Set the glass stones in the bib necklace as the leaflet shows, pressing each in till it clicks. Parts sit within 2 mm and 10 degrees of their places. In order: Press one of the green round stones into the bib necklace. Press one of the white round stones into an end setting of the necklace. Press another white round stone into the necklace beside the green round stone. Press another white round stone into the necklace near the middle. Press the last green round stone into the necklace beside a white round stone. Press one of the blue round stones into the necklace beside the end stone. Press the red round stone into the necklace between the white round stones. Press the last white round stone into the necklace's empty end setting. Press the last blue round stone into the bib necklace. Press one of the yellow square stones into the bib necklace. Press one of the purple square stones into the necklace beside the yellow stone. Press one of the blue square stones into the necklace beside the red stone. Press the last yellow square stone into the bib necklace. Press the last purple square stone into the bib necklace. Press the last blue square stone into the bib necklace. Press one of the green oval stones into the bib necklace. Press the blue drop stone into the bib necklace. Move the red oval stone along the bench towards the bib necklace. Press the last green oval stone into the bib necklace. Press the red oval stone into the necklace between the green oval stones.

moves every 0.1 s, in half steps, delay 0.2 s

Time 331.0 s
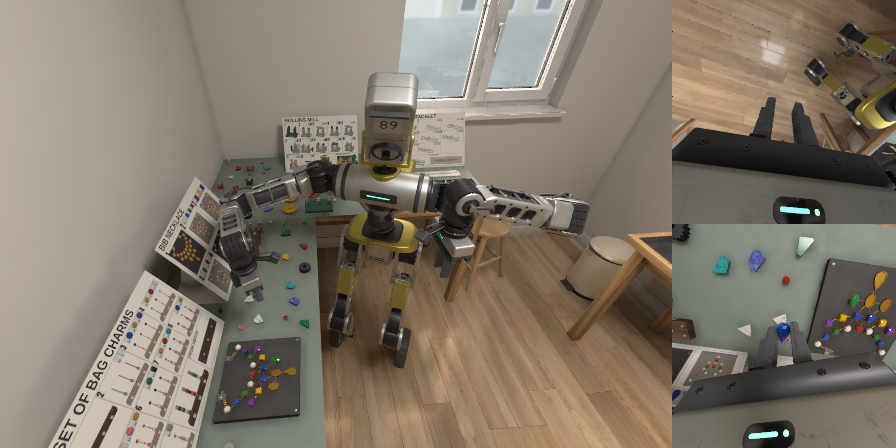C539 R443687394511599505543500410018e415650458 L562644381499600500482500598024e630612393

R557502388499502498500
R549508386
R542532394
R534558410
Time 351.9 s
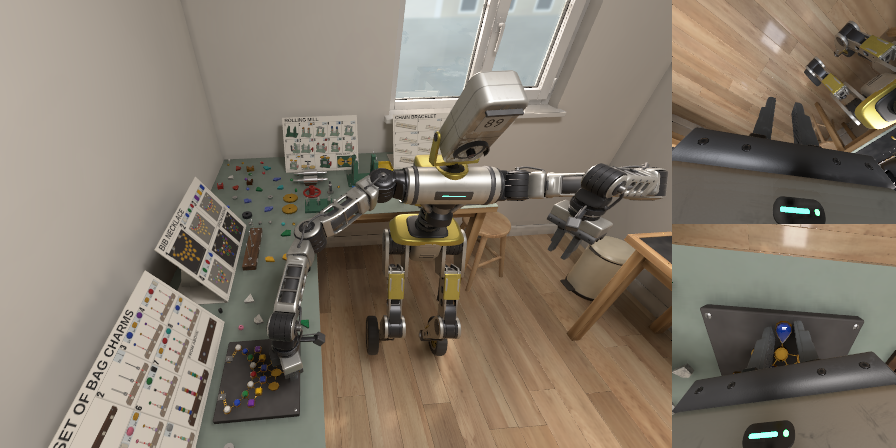C539 R466716354500600500538500408029e479653424 L643644396499600500452500588024e704612428

R503452500502536489500
R503450500503560483500
R501452502503570480500
R498452501500572480500
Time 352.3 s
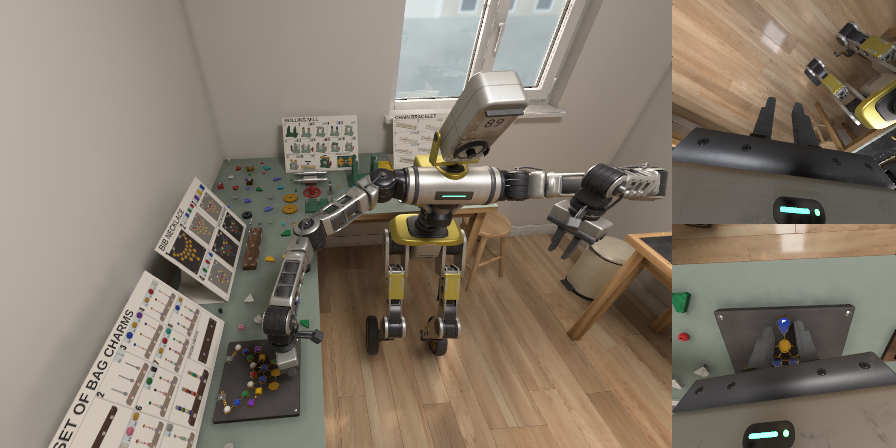C539 R467708354505600501521500402029e478651424 L643644396499600500452500588024e704612428

R492452503498572480500
R490452503495572479500
R487454502492572481500
R482456503490572483500
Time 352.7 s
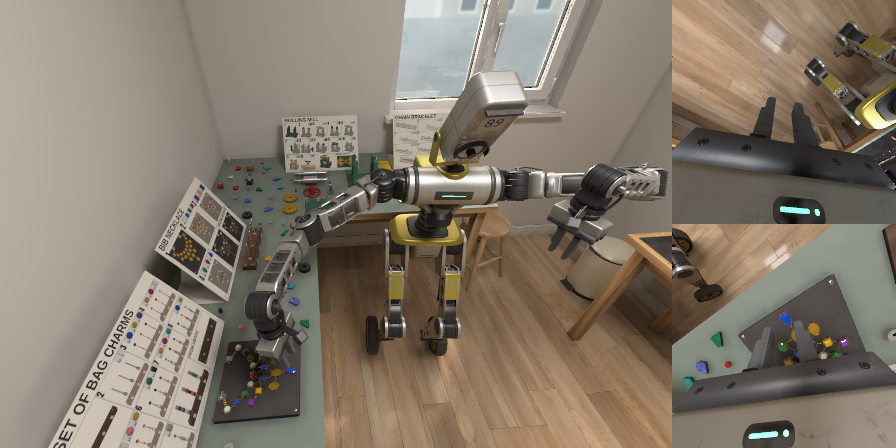C539 R466698354519598494469500405029e476648426 L643644396499600500452500588024e704612428

R476456505487572482500
R475458506484572484500
R472458505483572487500
R470458507483572490500
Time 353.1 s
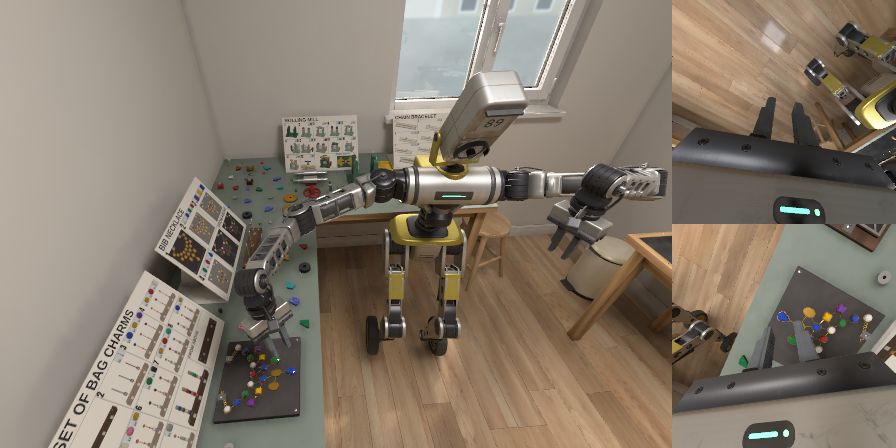C539 R461688355523594474425500434029e470646436 L643644396499600500452500588024e704612428

R467458506481572494500
R466458507479572495500
R466458507479572498500
R464458508480572500500
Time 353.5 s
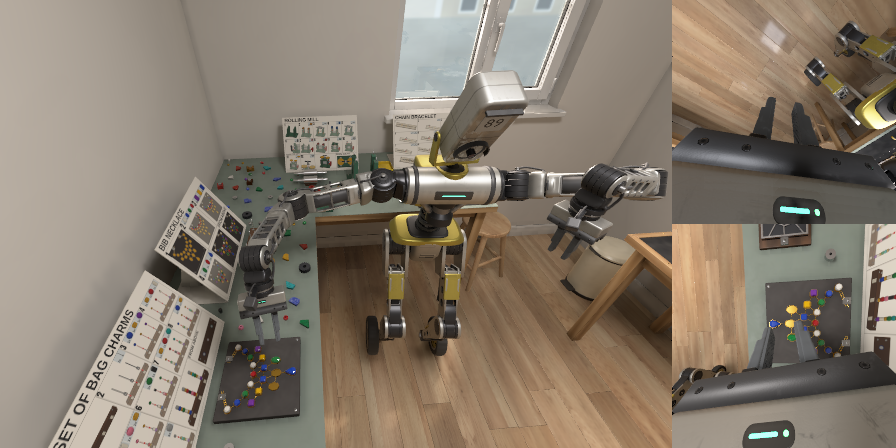C539 R455679356509588452402499480029e464643451 L643644396499600500452500588024e704612428

R463458510480572502500
R462456512479572505500
R462456515481572508500
R462456515483572510500
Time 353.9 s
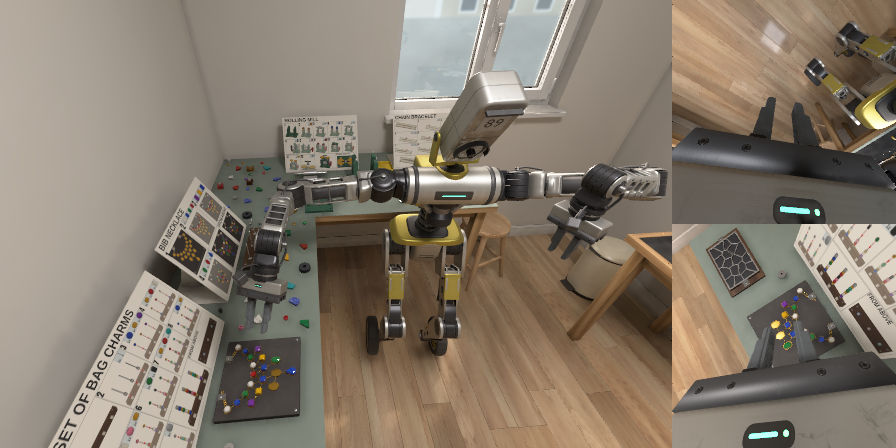C539 R447670358480579442405499532029e461640460 L643644396499600500452500588024e704612428

R464460516484570512500
R467464516487562512500
R474472516491550511500
R481480511494536509500
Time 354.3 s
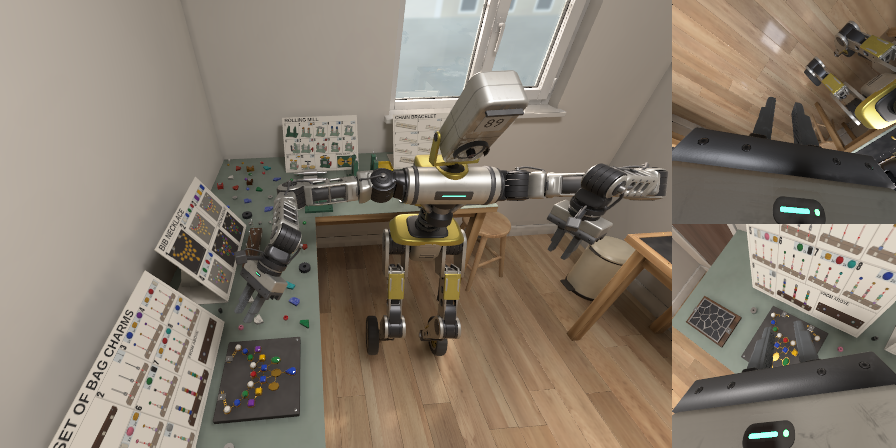C539 R440661361446569452433500574029e462640459 L643644396499600500452500588024e704612428

R492490506498518504500
hold
R500500500500500500500
R500500500
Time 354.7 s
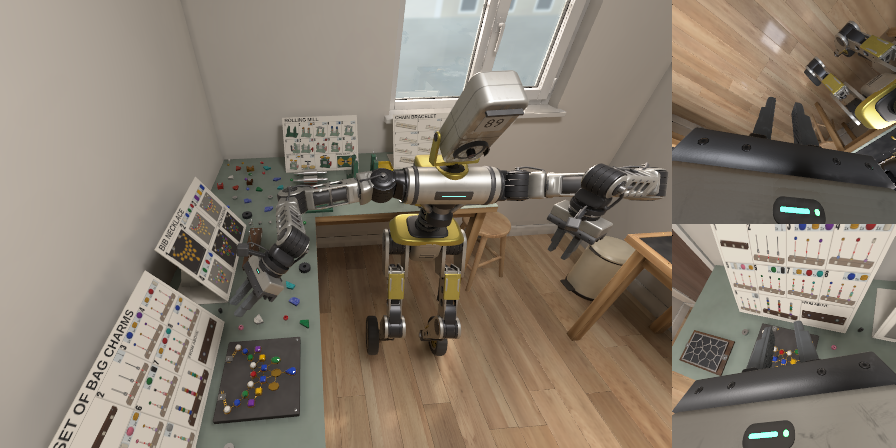C539 R437658363434565462450500587029e463642453 L643644396499600500452500588024e704612428

hold
B500500497
B500500492
B500500485
B500500479
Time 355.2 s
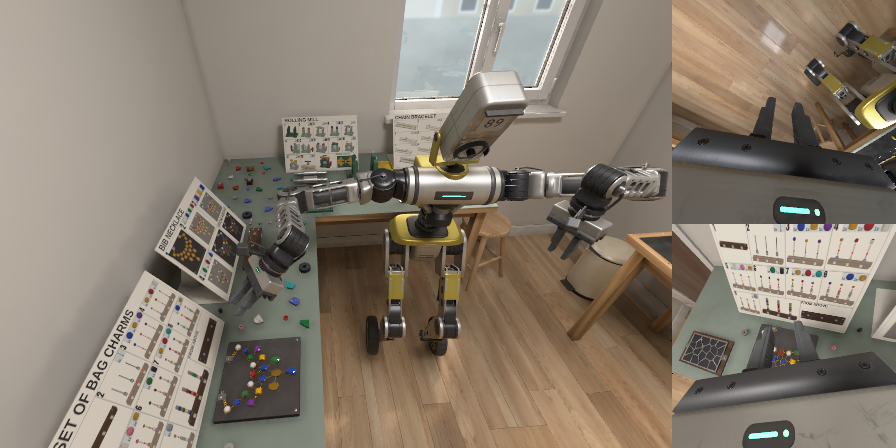C539 R436657364434565462451500587029e463642453 L642644396499600500453500588024e704612428

R498500501 B500500473
B500500467
R498500501 B500500462
L497500500 B500500456
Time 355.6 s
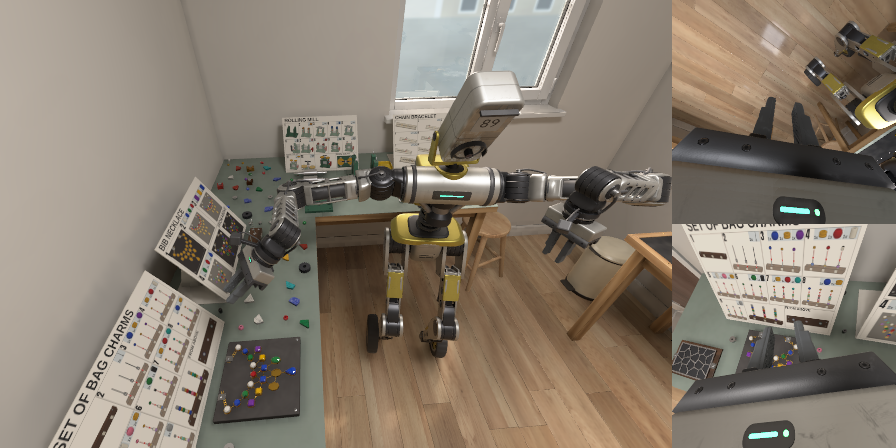C539 R428657375431565467457500590029e461642461 L636645393499600500459500591024e700612422

R498500501 B500500451
B500500446
B500500441
B500500436
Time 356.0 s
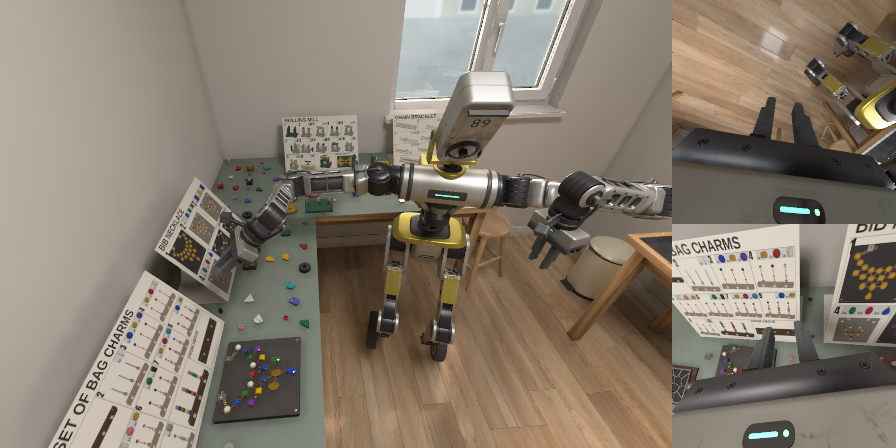C539 R415657398427565476469500595029e460641478 L624645387499600500471500596024e691612408

R501500502500502500500 B500500432
B500500429
R500500500 B500500426
R498500501 B500500422
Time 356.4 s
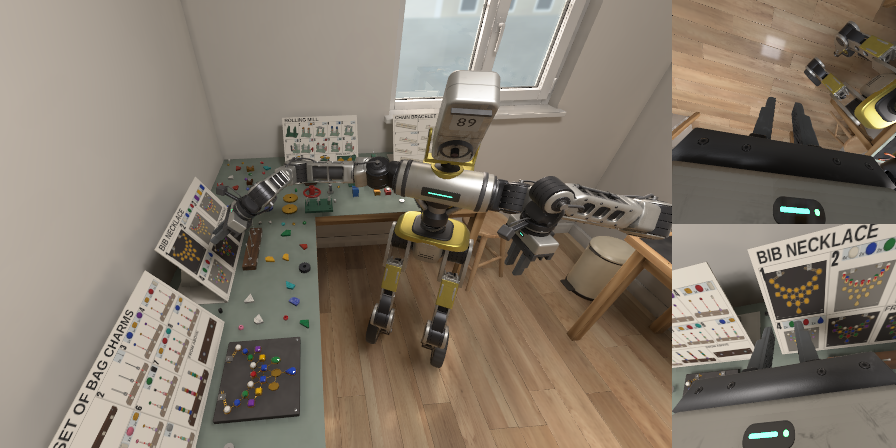C539 R403657433424565491488500599029e461641502 L605645383499600500490500600024e676612391

B500500419
B500500417
B500500416
B500500414
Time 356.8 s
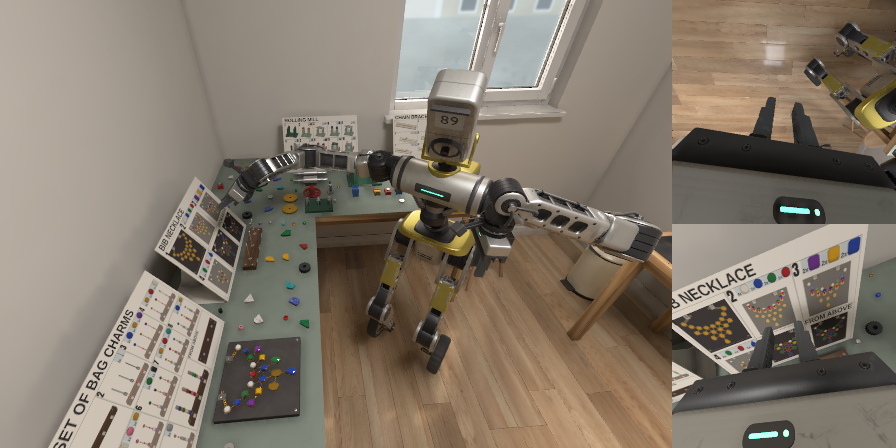C539 R396657479424565509512500599029e469641531 L582645382500600501514499599024e653612374

B500500413
L498500501 B500500413
B500500413
B500500413
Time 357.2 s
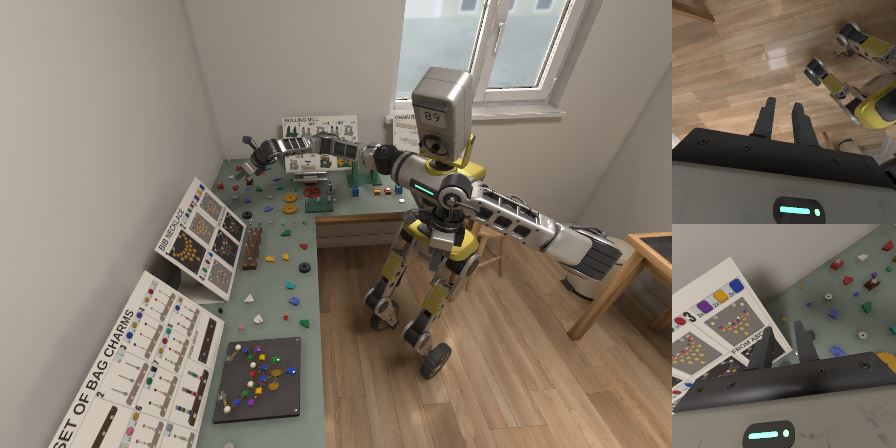C539 R402657528429565528537500593029e485641560 L557645388500600501538499592024e624612362

B500500413
B500500414
B500500416
B500500419
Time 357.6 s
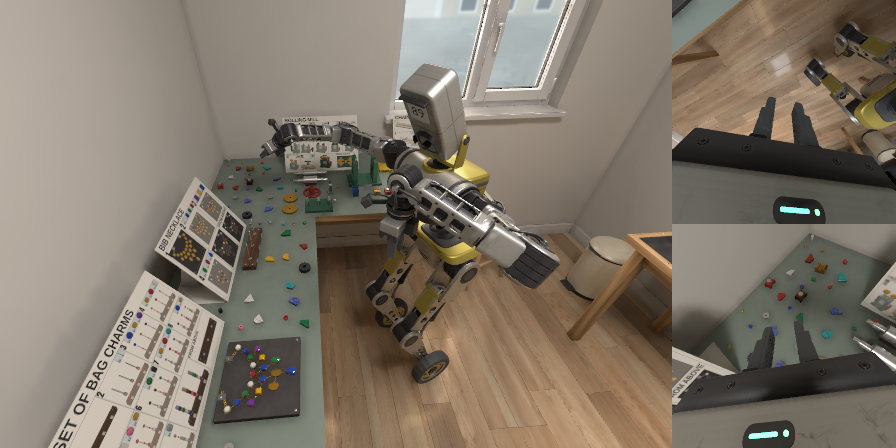C539 R420657575438565545559500581029e509641585 L533645400500600501561499580024e592612357

B500500421
B500500424
B500500427
B500500431
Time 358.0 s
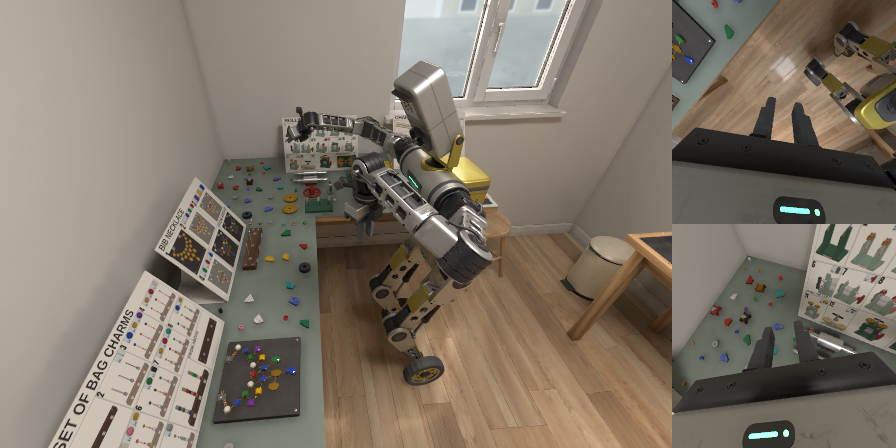C539 R447657613451565558577500564029e536641601 L516645416500600501578499563024e562612361

L500500497 B500500435
B500500439
R499500498 B500500443
B500500448
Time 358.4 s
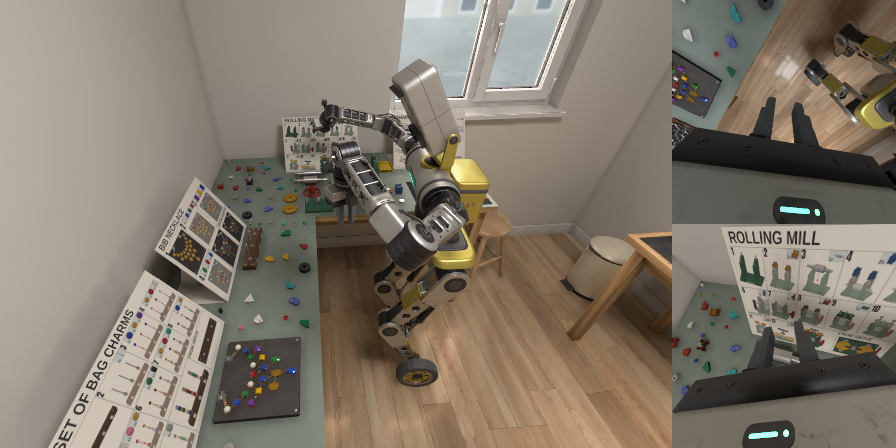C539 R476657639464565567588500548029e562641610 L504645432500600501589500546024e537612369

B500500454
B500500460
B500500465
R499500498 B500500470
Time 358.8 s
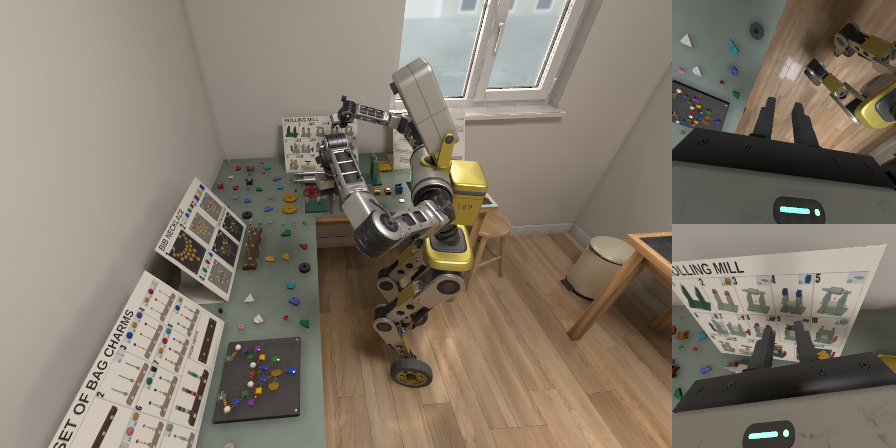C539 R500658654474565572594500534029e582641613 L497645446500600501595500532024e520612379

B500500476
B500500483
R497500500500498500500e501492502 L500500497 B500500489
hold
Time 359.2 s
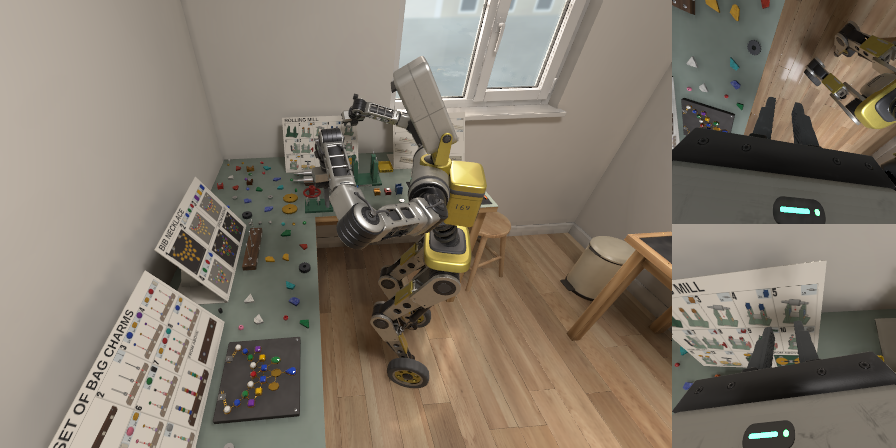C539 R515658661480565574597500526029e594642613 L495645454500600501597500524024e511612386

B504500501
B514500508
R497502500 B526500515
B537501521
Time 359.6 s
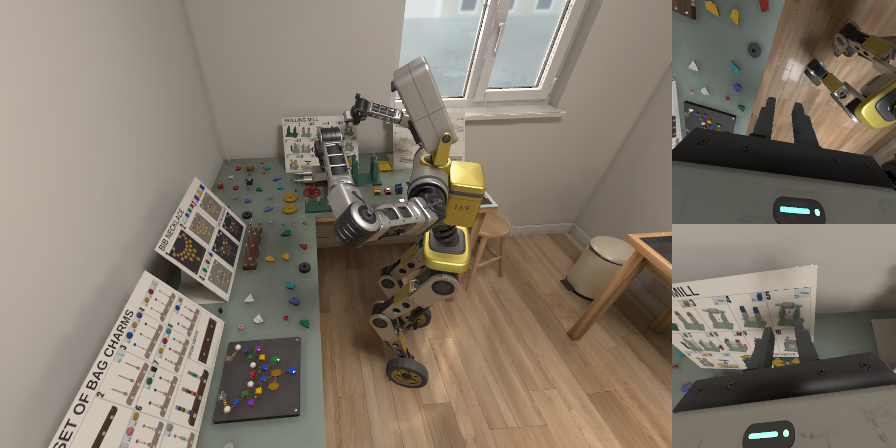C539 R516657662480565574597500526029e596641613 L494644454500600501597500523024e509612387

R494502499 B547501527
B555502531
B561502535
B565502538
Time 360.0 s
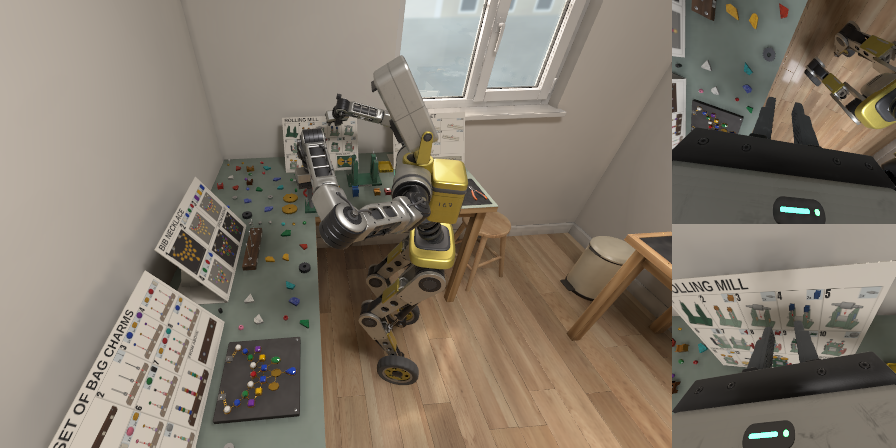C539 R487657660475565572595500533029e575641617 L480644452500600501595500530024e501612386

B567502539
B567502539
L502500499 B565503538
L502500499 B561502536
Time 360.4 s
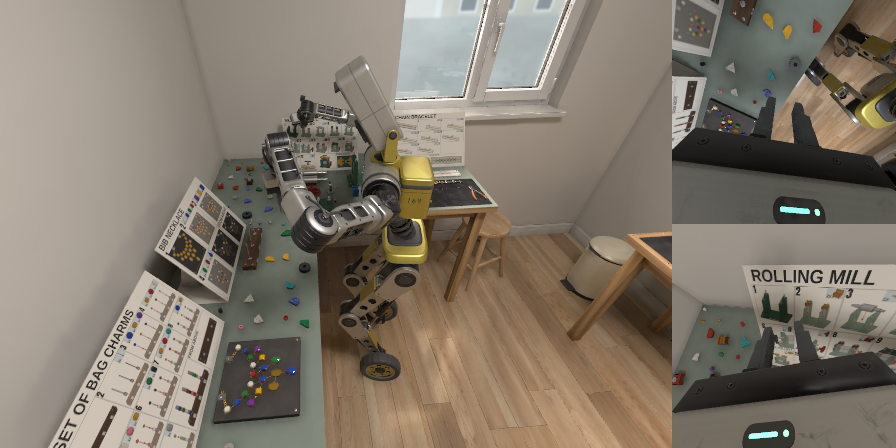C539 R440658654467565569590500543029e533641621 L456645446500600501592500540024e486612383

B555502532
B547501527
B538501522
B527501516
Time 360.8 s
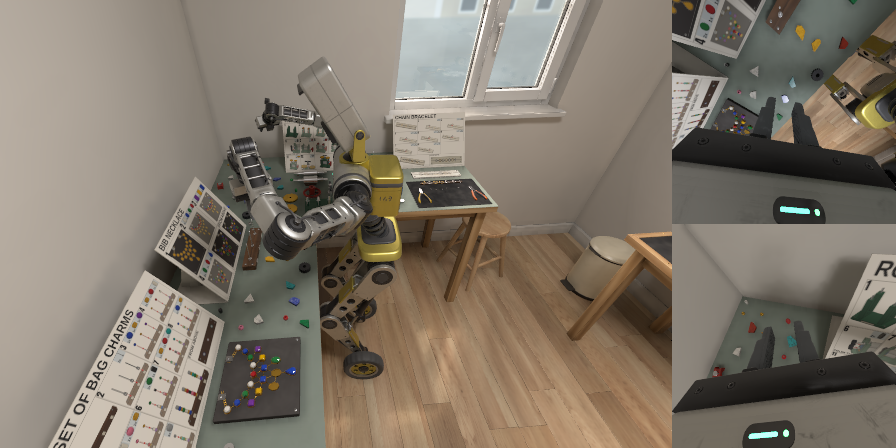C539 R399658644461565565586500552029e493641620 L436645438500600501587499549024e471612378

R504498502 B516500509
hold
hold
L501498502
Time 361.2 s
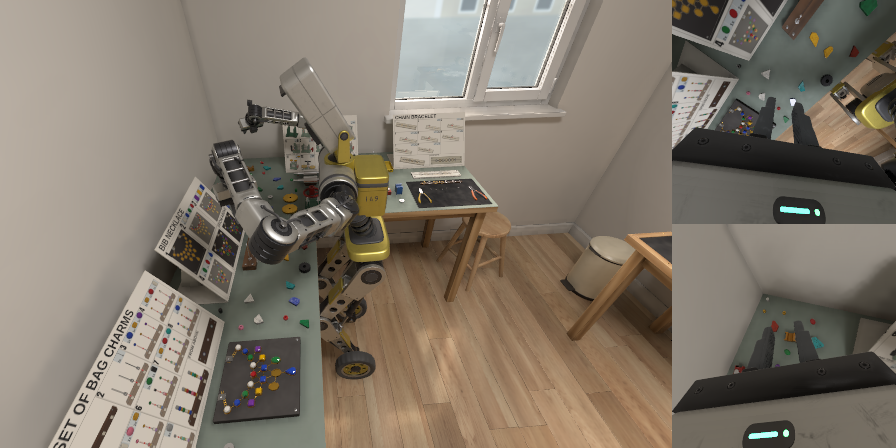C539 R382658638458565564583500555029e474641618 L428645434500600501585499553024e464612376

hold
hold
hold
hold
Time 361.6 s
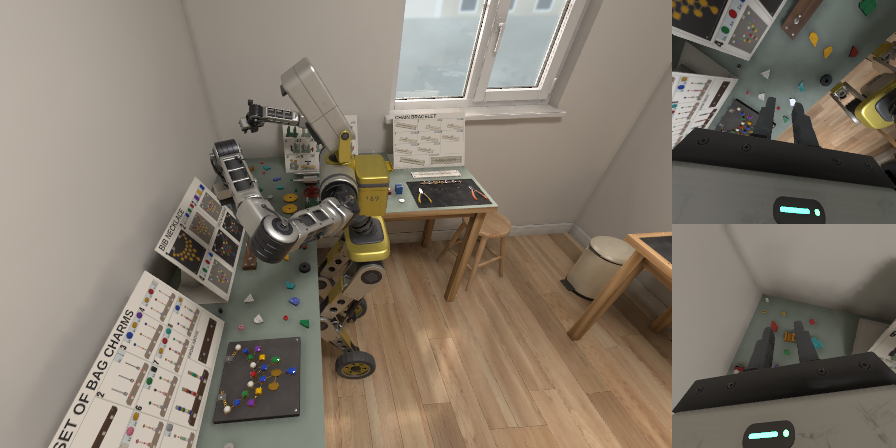C539 R383657639458565564583500555029e475641618 L428644435500600501585500553024e464612376

R500518520496492498497
R497538541494484495500
R498560570489474491500
R496574584486466488500
R499582594486464488500
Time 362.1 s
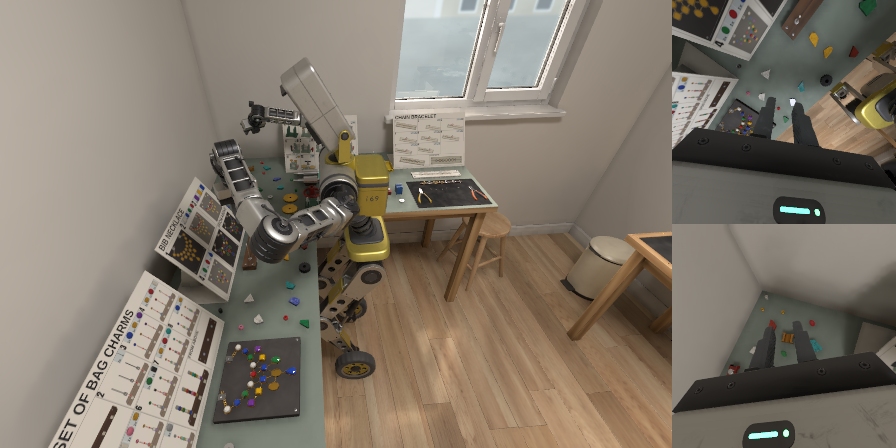C539 R383663644455568558579500562026e477640619 L428644435500600501585500553024e464612376

R497586593486464488500
R498594583490470490500
R498604566494478492500
R500610542
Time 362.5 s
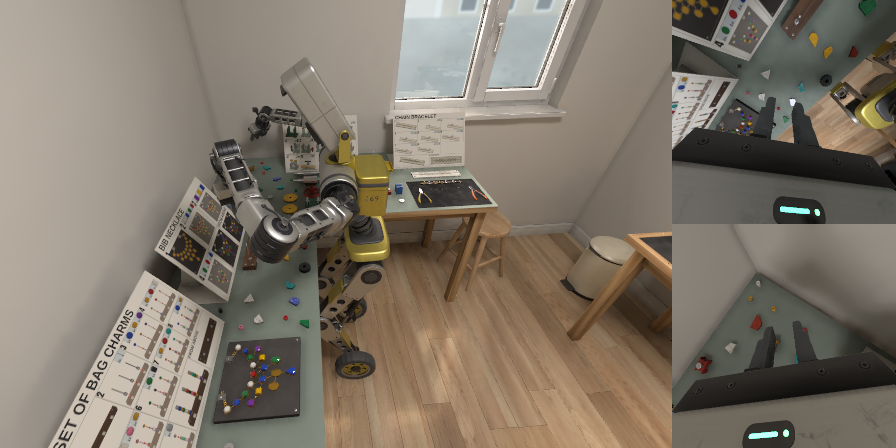C539 R382680664450578538561500579026e479641619 L428644435500600501585500553024e464612376

R501608519
R501588504
R500562500
R500532500
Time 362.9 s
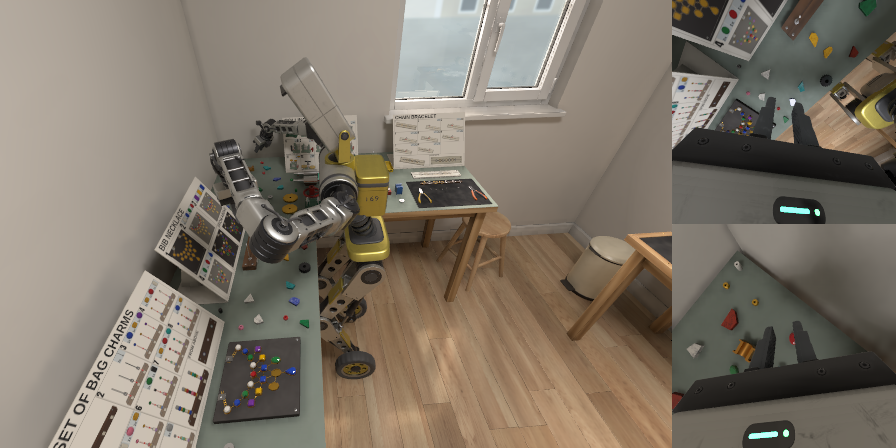C539 R382703671449580534555500583026e472648616 L428644435500600501585500553024e464612376

hold
hold
hold
hold
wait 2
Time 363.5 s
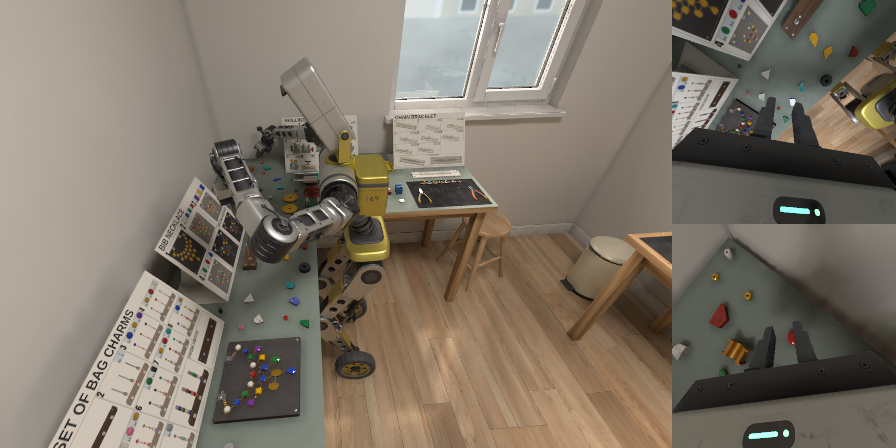C539 R382709671449579534555500583026e470651615 L428644435500600501585500553024e464612376

hold
R506508505500502500500
R510518507500504500500
R507536507499506498500
R504548502497506500500
R500546500
R501530502
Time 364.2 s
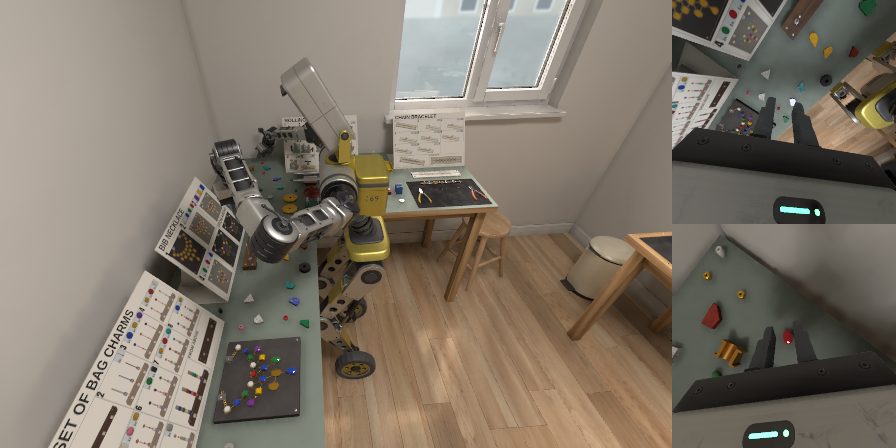C539 R384712672451580535558500582026e469653615 L428644435500600501585500553024e464612376

R500514500
hold
hold
hold
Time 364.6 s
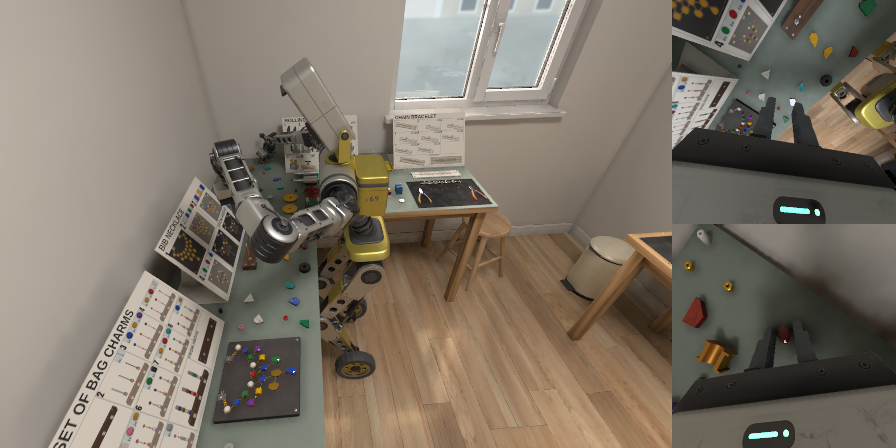C539 R384719673451580535559501581026e467656613 L428644435500600501585500553024e464612376

R500500500500500500481
hold
hold
hold
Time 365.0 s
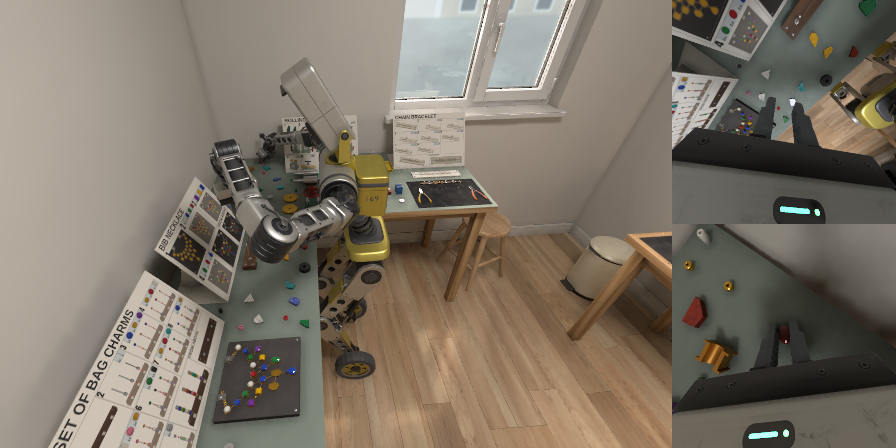C539 R384719672451580535559501581016e467656613 L428644435500600501585500553024e464612376

R500494500
R500486500
R503474498
R507466495
R517456493
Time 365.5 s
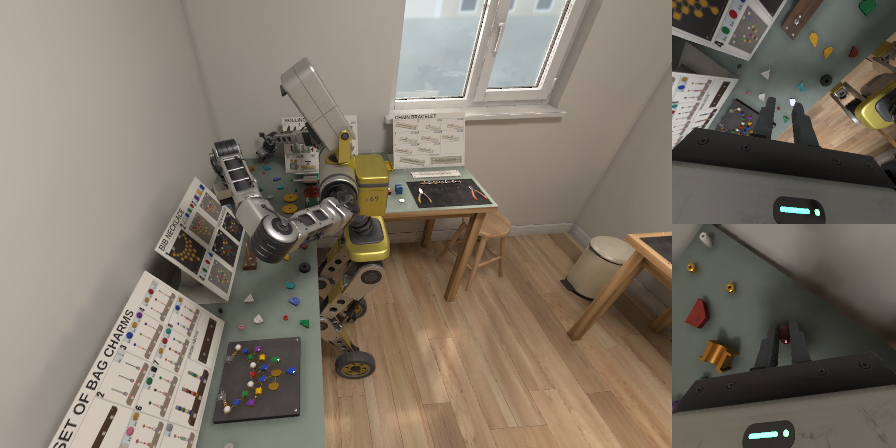C539 R384717672451580535559501581016e467655613 L428644435500600501585500553024e464612376

R525448487
R520438473
R503426449
R486436422500500500500
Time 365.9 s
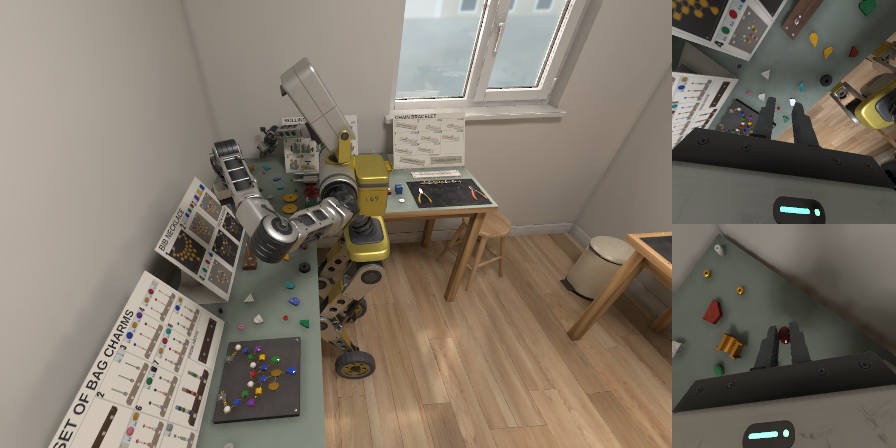C539 R388707670451580535559500581016e475649617 L428644435500600501585500553024e464612376

R476464397
R472488382
R473498377
R477502374
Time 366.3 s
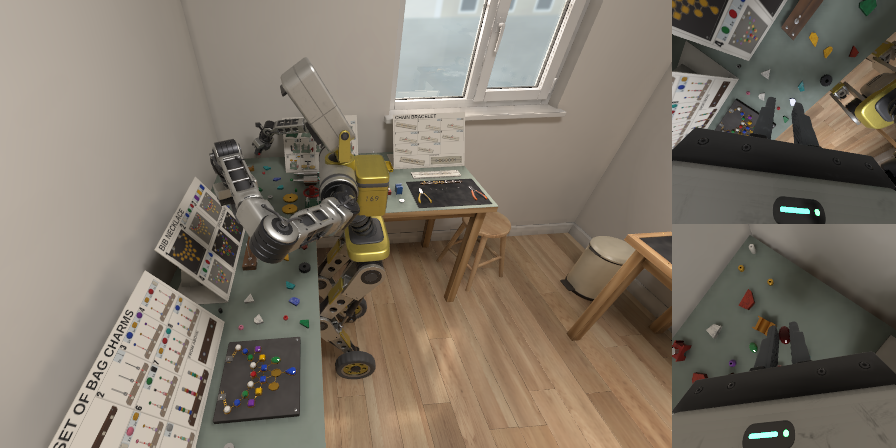C539 R385697652451580535559500581016e482643619 L428644435500600501585500553024e464612376

R482502375
R491502374500500500500
R499500375e471514491
R507502375e467512489
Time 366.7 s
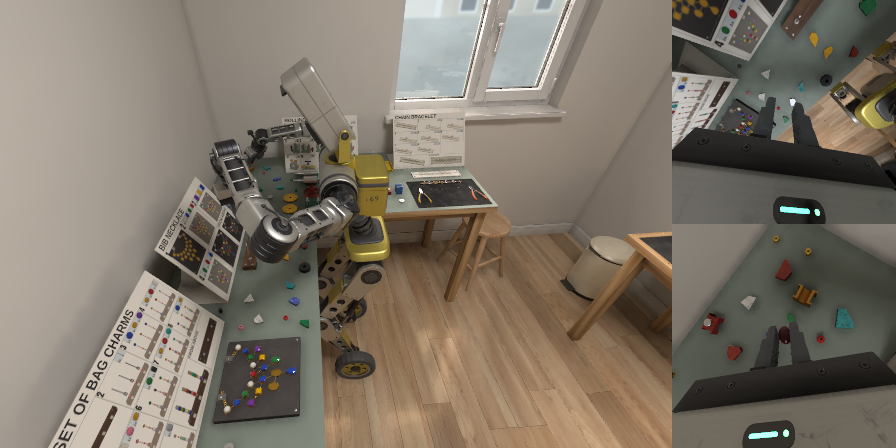C539 R381697626451580535559500581016e479645619 L428644435500600501585500553024e464612376

R512502376
R519502376
R526502378
R536502381
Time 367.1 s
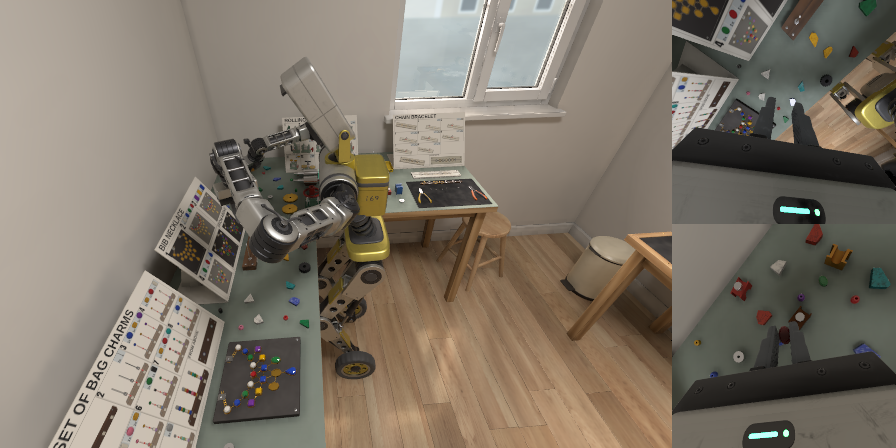C539 R382697599451579536559500581016e473648616 L428644435500600501585500553024e464612376

R542502384
R546514389502500499500e450532467
R546536396
R535562418
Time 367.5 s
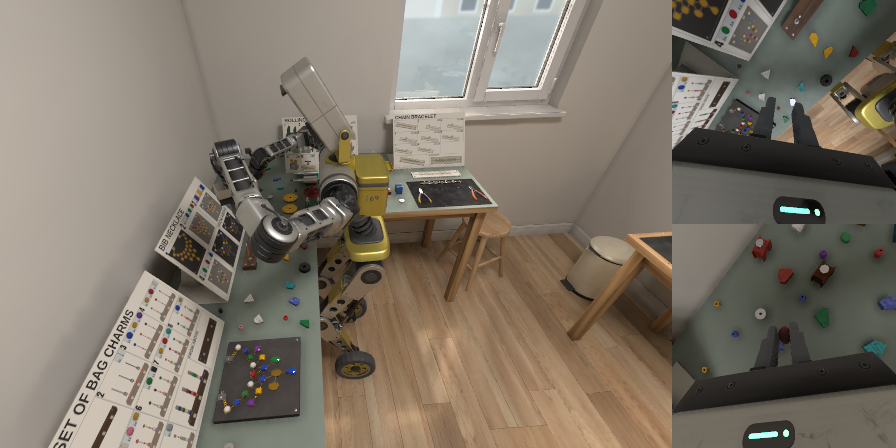C539 R390697574451579535559500581016e464654612 L428644435500600501585500553024e464612376

R521586453
R510590483
R503572498
R500544500
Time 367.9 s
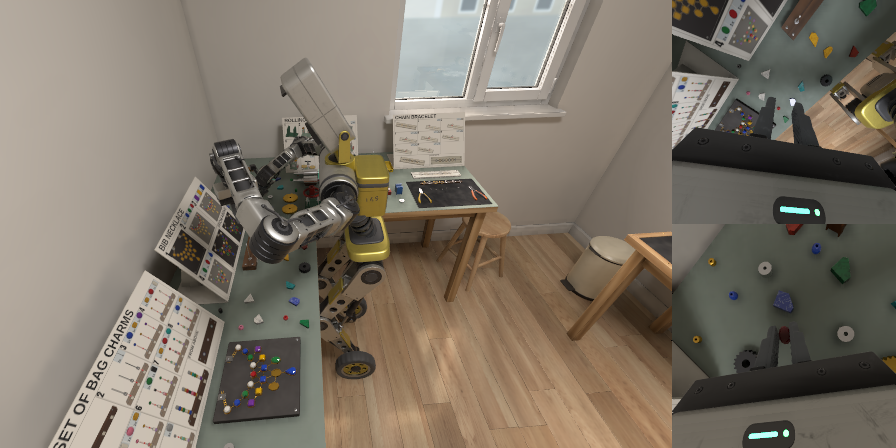C539 R397712560451579536559499581016e456664604 L428644435500600501585500553024e464612376

R500518500
R500504500
hold
hold
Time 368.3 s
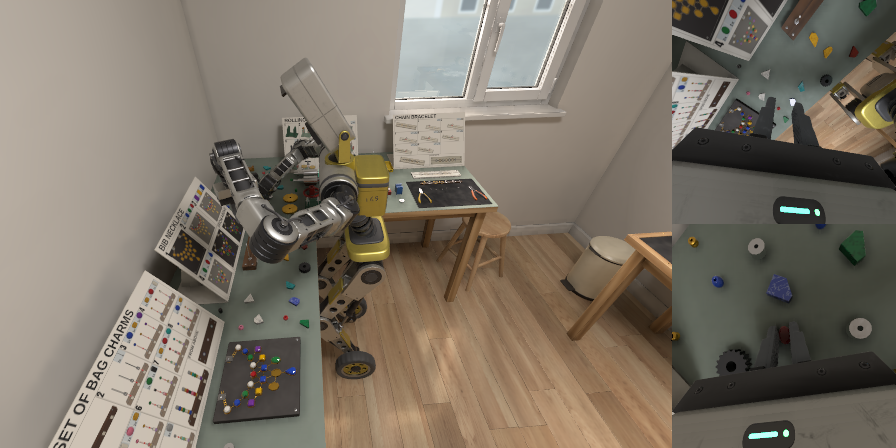C539 R397719559451579536559500581016e457668603 L428644435500600501585500553024e464612376

R500500500500500500514
hold
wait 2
R500486500
R498460501
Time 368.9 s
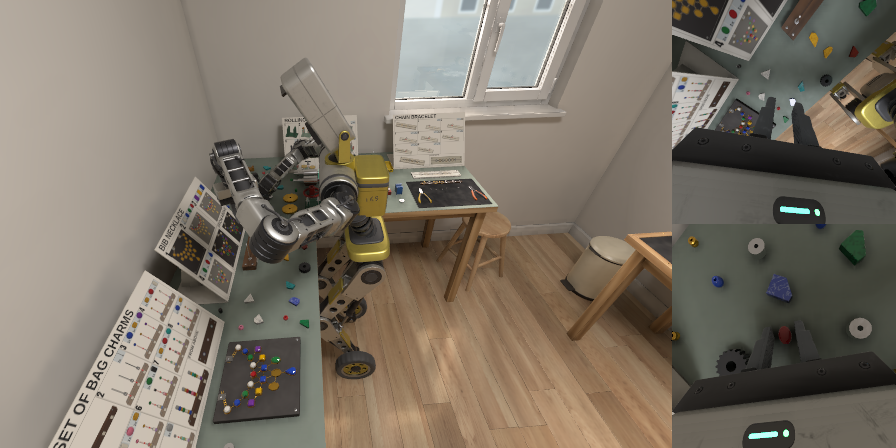C539 R397719559451579536559500581030e458668603 L428644435500600501585500553024e464612376

R497428510
R492402523
R484408550498498497500
R472438584494492492500e545436546
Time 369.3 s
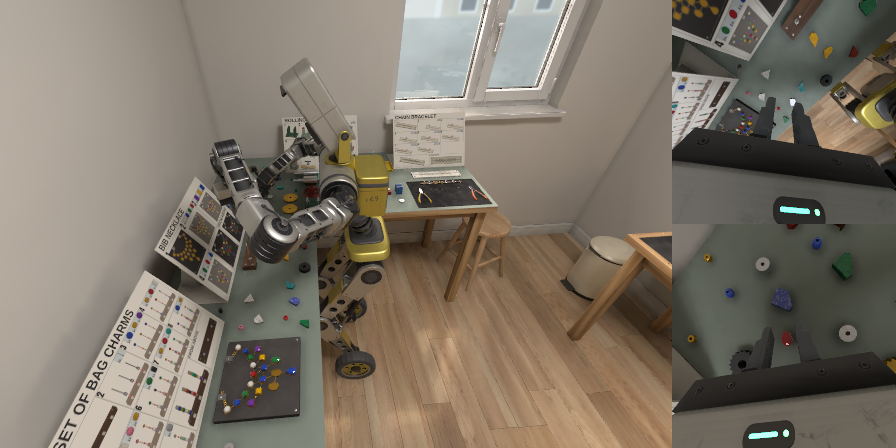C539 R397709561451579536559500581030e457665604 L428644435500600501585500553024e464612376

R465470609492486489500e566438551
R463490620492484489500e566450541
R463500620492484489500e551464527
R461502621493484487500e537474518
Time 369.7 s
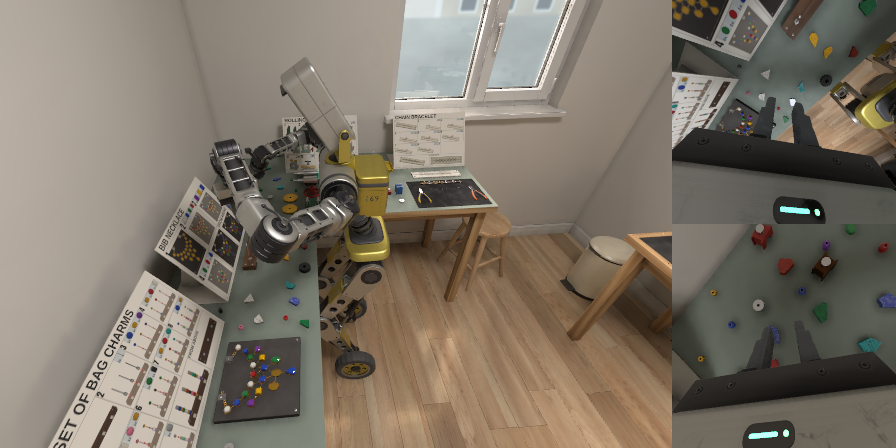C539 R391697579454584529553500585030e465653613 L428644435500600501585500553024e464612376

R463502620493484487500
R463502620493482487500
R464502619495482486500
R465504616495484486500
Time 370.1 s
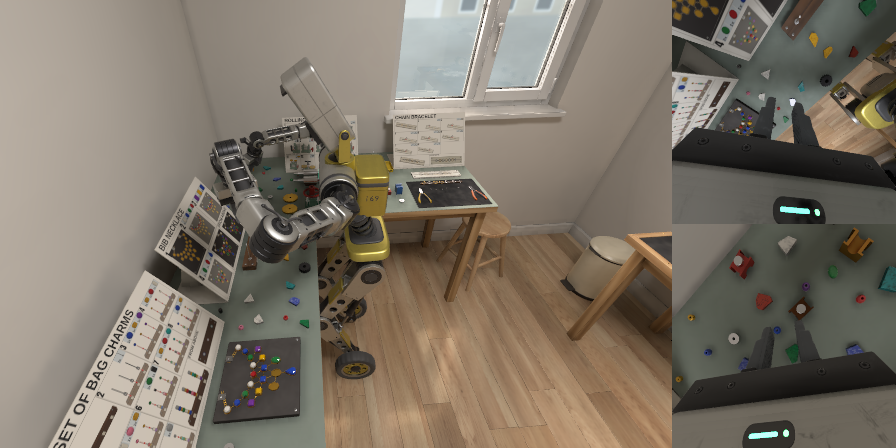C539 R382698605459589519543500590030e473647617 L428644435500600501585500553024e464612376

R467514609495486486500
R469532598497488490500
R478546572498492494500
R488552535500496497500
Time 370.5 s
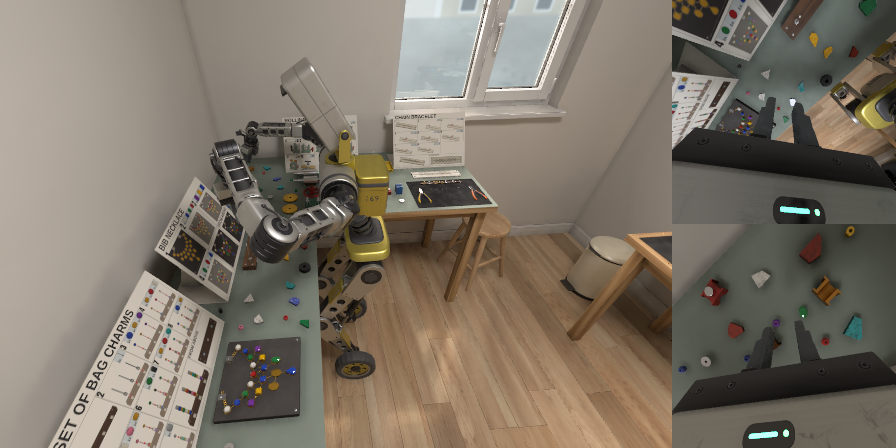C539 R375700629466593511533501594030e467648614 L428644435500600501585500553024e464612376

R497544510
R499526498
hold
hold
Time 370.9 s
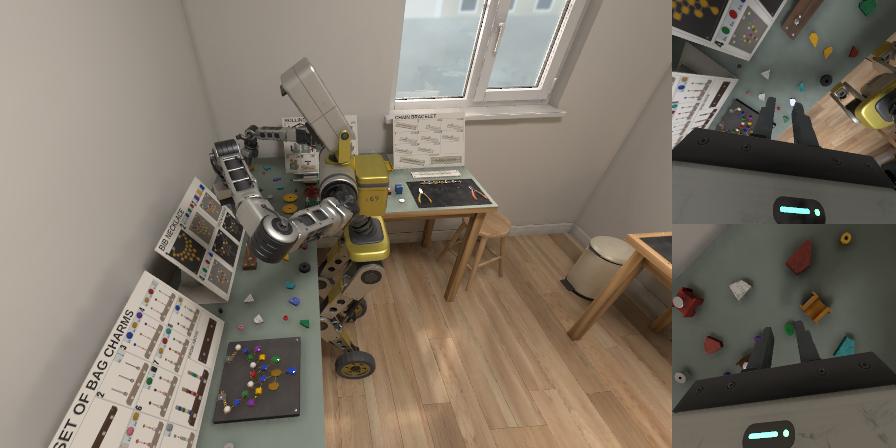C539 R373709636468594510530501595030e459652610 L428644435500600501585500553024e464612376

hold
R501510502500500500496
R502522503
R503536505
